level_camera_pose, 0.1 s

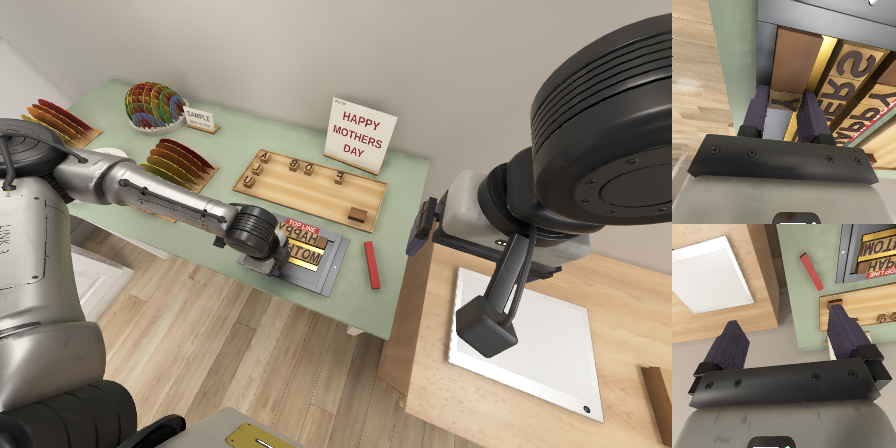R 146 250 94, 0 100 0, -93 0 36, 94. L -151 538 181, 0 100 0, 34 0 94, 36. Camera 569, 0 88 47, 100 0 0
R536562274500600500407500536094 L462634295500600500534500594036

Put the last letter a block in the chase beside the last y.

R536563274 L462629296
